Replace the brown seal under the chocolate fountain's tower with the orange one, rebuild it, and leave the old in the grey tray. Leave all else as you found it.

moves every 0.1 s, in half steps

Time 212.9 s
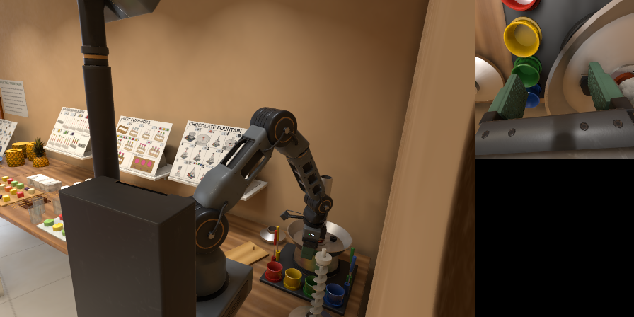C516 R566648475493599509526493596082e525533441

R520512522
R528512503
R526512486
R511512474
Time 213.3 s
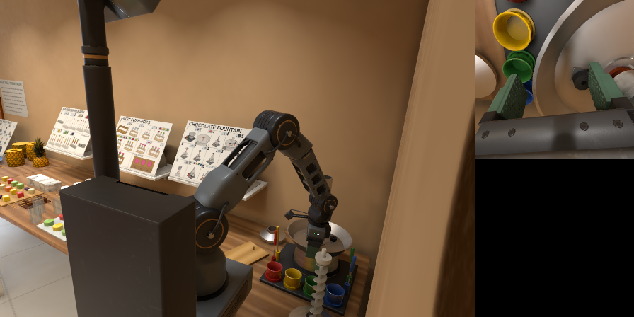C516 R571648475493599509525493597082e527535441

R495512471
R477512479
R469512491
R471512511
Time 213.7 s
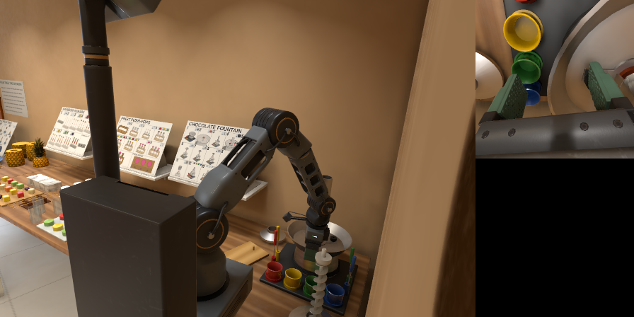C516 R568648472493599510525492596082e526533439

R481510525
R501510528
R520512522
R528512503
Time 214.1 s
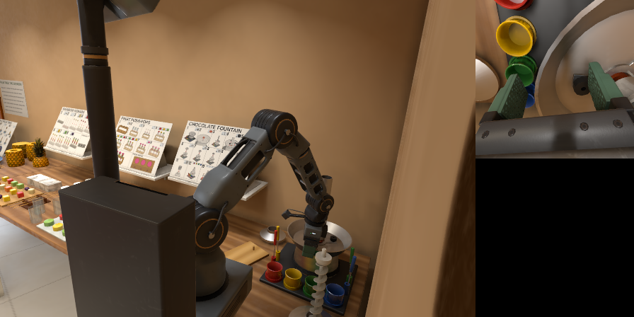C516 R569648476493599509525493597082e526534442

R526512486
R511512474
R495512471
R477510479
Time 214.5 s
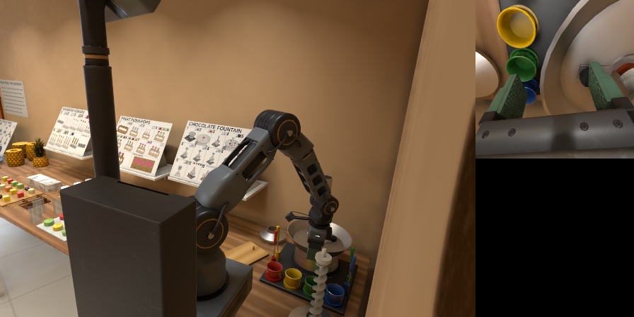C516 R570648472493599510525492597083e527534440

R468510493
R471510511
R481510525
R501510528
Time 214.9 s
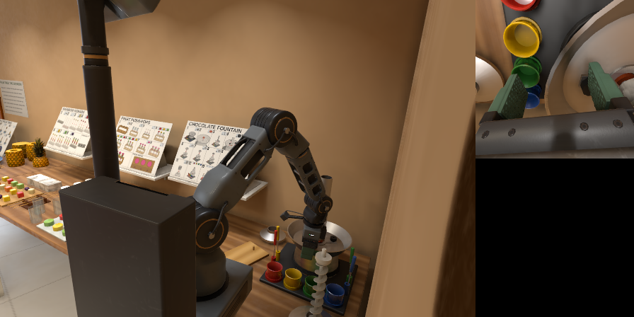C516 R566648474493599509526493596082e525533441

R520510522
R528510503
R528510486
R514512473
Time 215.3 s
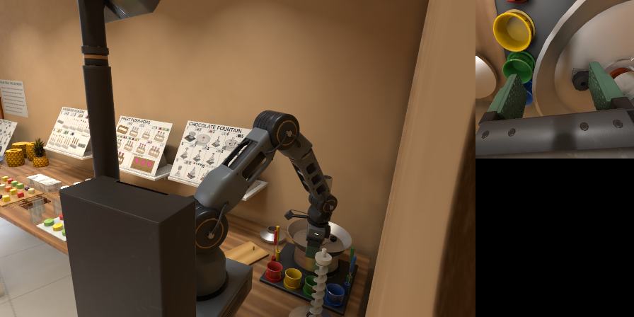C516 R571648475492599509524493597083e527535441

R496510469
R479510476
R470508490
R475500506
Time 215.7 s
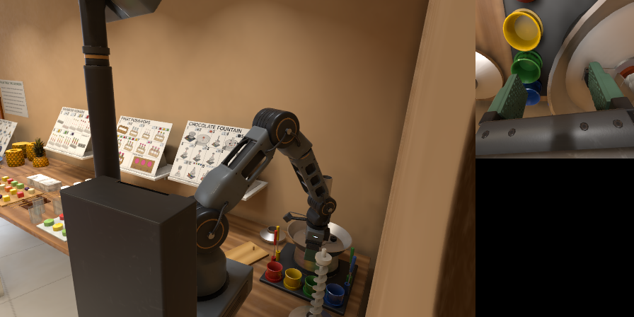C516 R568648472493599509526493596082e526533439

R483492518
R490486522
R495484520
R496490511
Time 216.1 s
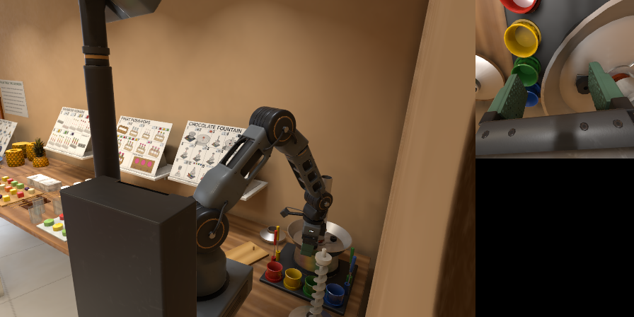C516 R566645476492599508525495597082e524532441

hold
hold
hold
R502482501501496498500
R504466501501490496460
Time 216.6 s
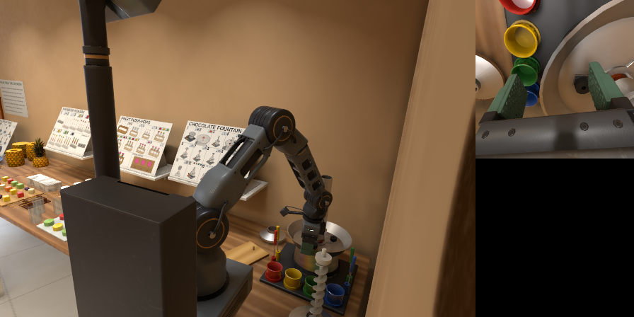C516 R566644476492599508524494597082e523531441

R506474500505474491460
R512492502508456484460
R516500503507446479500
R517498506508444477460
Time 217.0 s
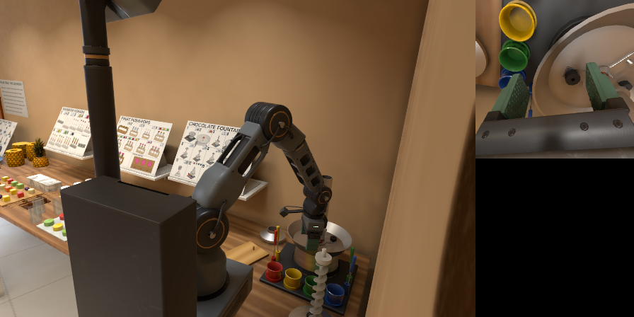C516 R568641477500599511495489599071e521529439

R518496510508442477464
R516496514507440479500
R518496517505440479500
R517500519504440476500
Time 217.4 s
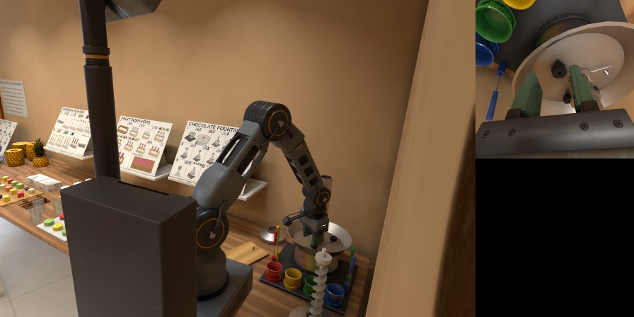C516 R572640479509598519452488587036e520528438

R516504516502440475500
R514508515500444477500
R513518513500458481500
R509526510500474487500
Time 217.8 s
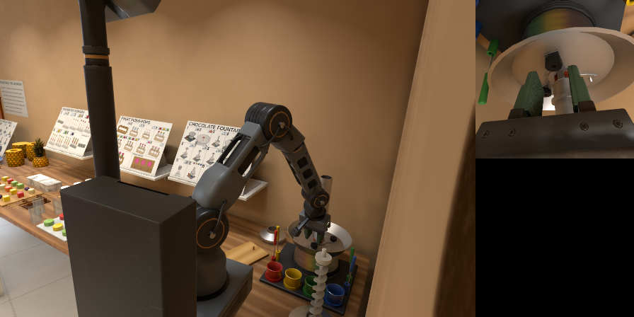C516 R575642483516596525421498561035e522530440

R504520506500488494500
hold
R500500500
hold
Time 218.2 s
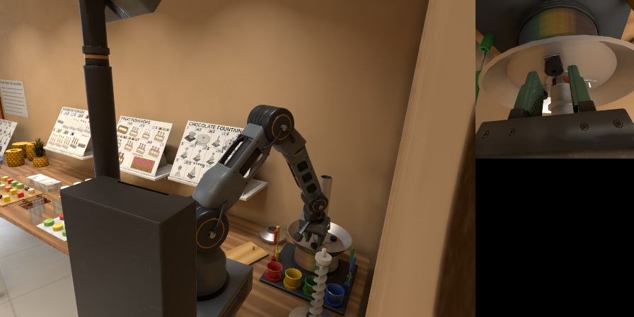C516 R576644483518595526418500557035e523531441

R500502500
R499510502
R501520503
R501524503
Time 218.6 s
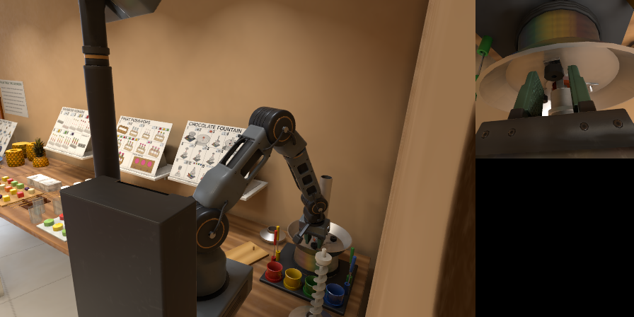C516 R576647484518595526418500557035e524532442

R500522500
R500514500
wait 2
R500498500500500500465
hold
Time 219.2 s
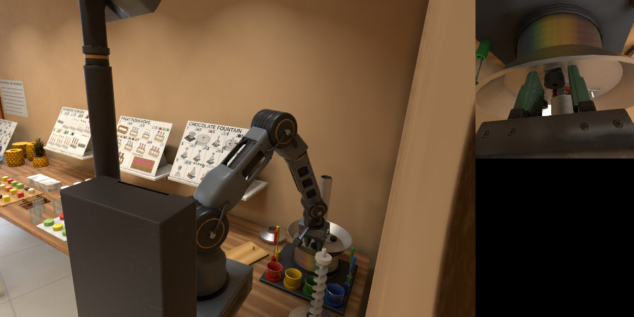C516 R576650484518595526418500557035e526534443

hold
hold
hold
hold
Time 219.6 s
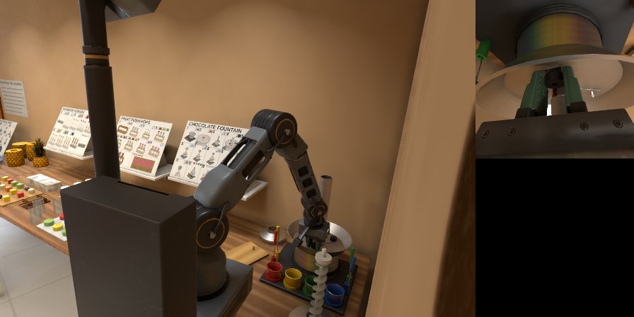C516 R576649484518595526418500557023e526534443

hold
hold
R500500500500508500500
R500500500500516500500
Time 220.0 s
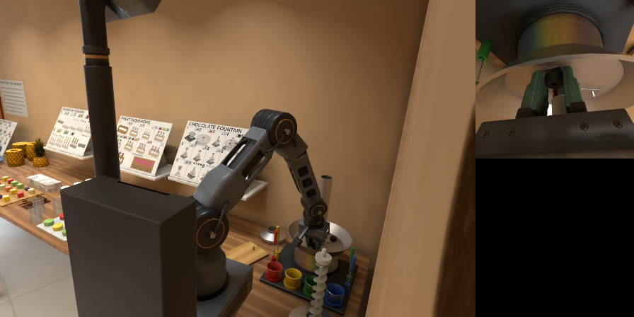C516 R576649484518595525420500560023e526534443

R500500500500522500500
R500500500500522500500
R500500500500522500500
R500500500500520500500
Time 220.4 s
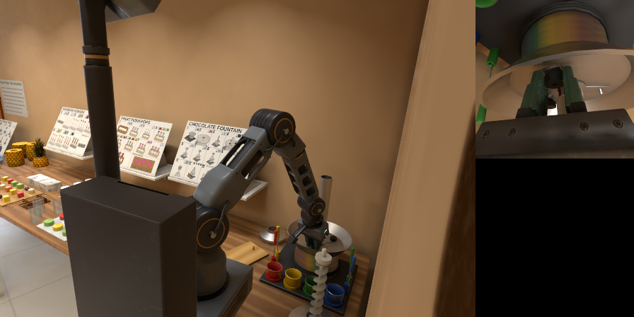C516 R576649484522595522430500571023e525534444

R499500502500516500500
R499500502500512500500
R499500502500508500500
R500500500500508500500
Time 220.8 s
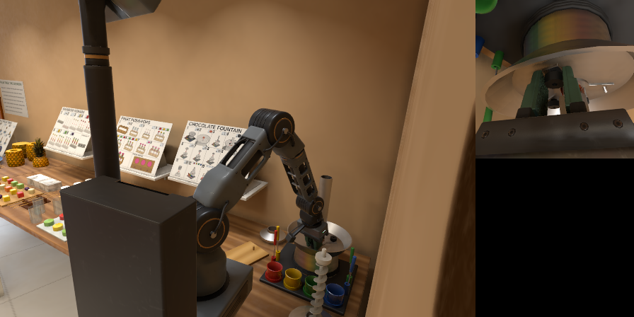C516 R576649484524595520435500576023e524534444

R500500500502508501500
R500500500502508501500
R500500500500510500500
R499500502500510500500
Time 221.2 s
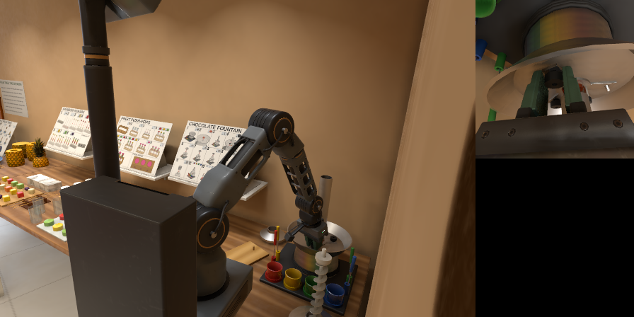C516 R576649484525595519439500580023e524534444

R499500502500508500500
R499500502500508500500
R500500500500508500500
R500500500500510500500
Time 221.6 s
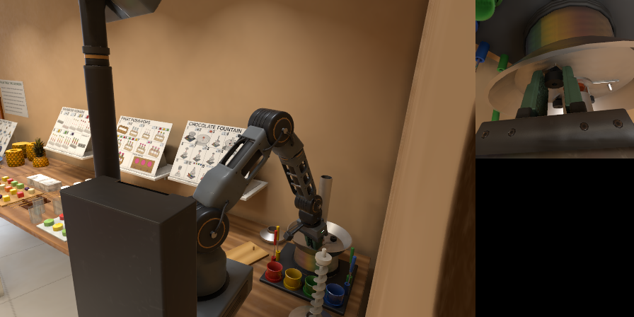C516 R576649484526595517443500582023e524534445

R500500500500510500500
R499500502500508500500
R499500502502508501500
R499500502502510501500
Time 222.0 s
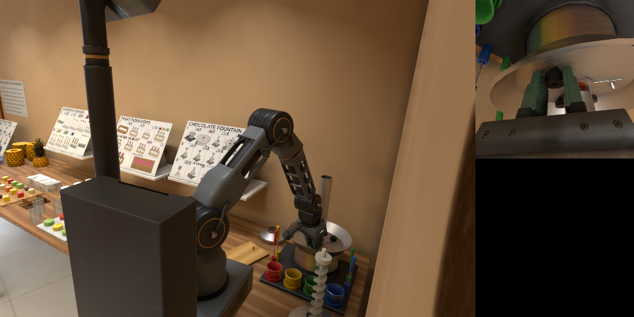C516 R576649484527595516447500585023e524534445

R499500502500510500500
R499500502500510500500
R497500501500510500500
R497500501500508500500
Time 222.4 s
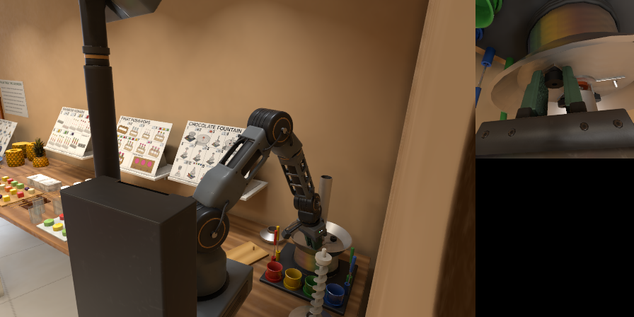C516 R576649484528595515452500588023e523534445

R497500501502508501500
R497500501502510501500
R497500501500510500500
R497500501500510500500
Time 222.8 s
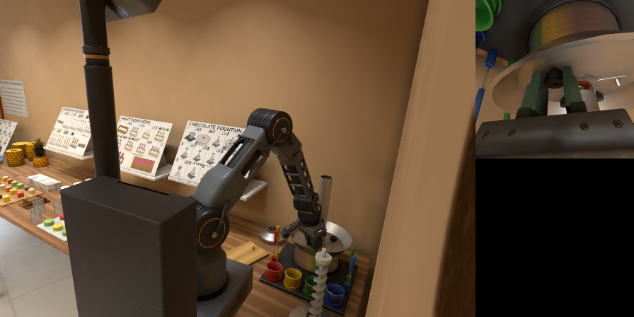C516 R576649484528595513456500590023e523534446

R497500501501510503500
R497500501501510503500
R500500500500498500500
hold
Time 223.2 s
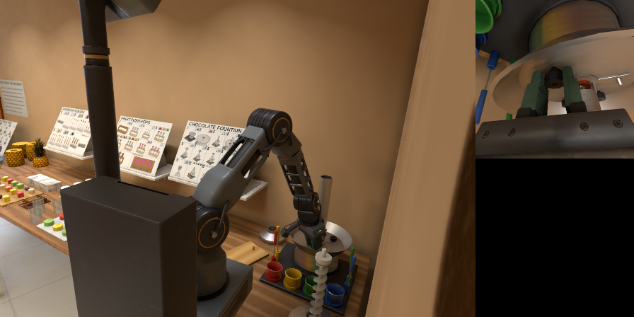C516 R576649484528595513458500591023e523534446

hold
hold
hold
R499500502500498500512
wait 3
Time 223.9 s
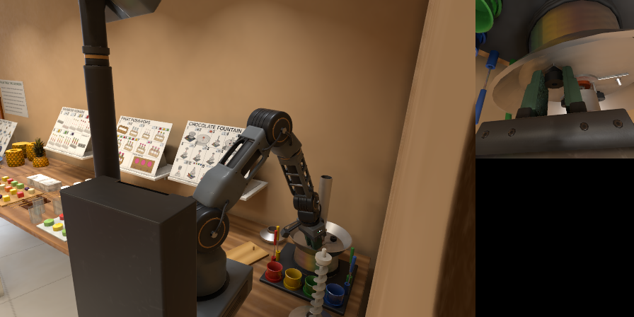C516 R576649484528595513458500591023e523534446

hold
hold
hold
hold
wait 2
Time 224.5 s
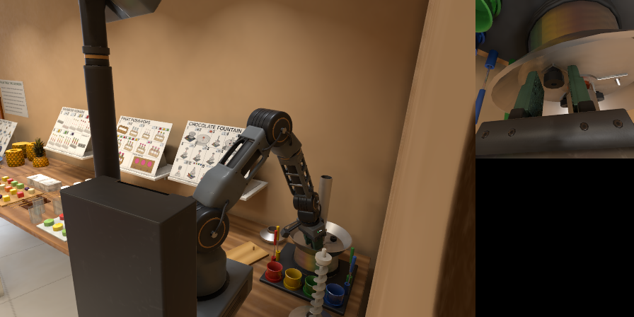C516 R576649484528595513457500590035e523534446

R496478499
R491458501502500501500
R478452516508506507500
R466462537514512513500
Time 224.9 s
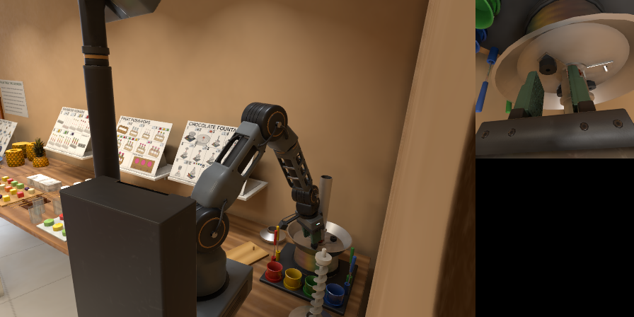C516 R573642486526595516460495591035e519530443

R461474556516522514500
R464482568513534513500
R472490569505540510500
R485496562500540506500
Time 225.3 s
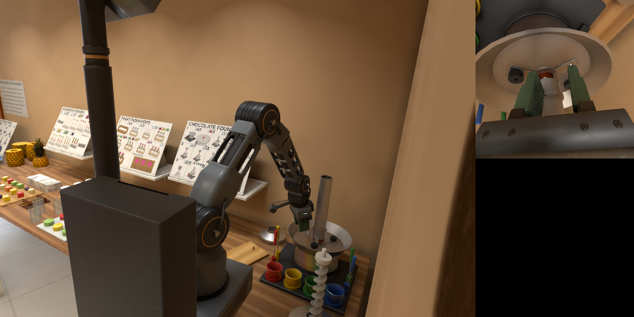C516 R566638500522596517484487598035e515529447

R502498556494544504500
R519500549490550503500
R534502542489556501500
R543502534490562499500
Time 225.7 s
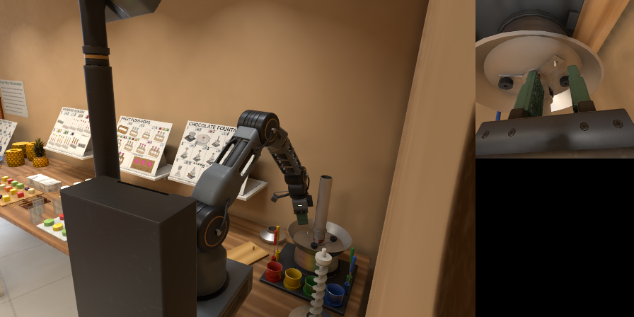C516 R571638510524597501522494597035e516536456

R549502523492564499500
R552502514492564499500
R555506506494564498500
R552508501495564496500
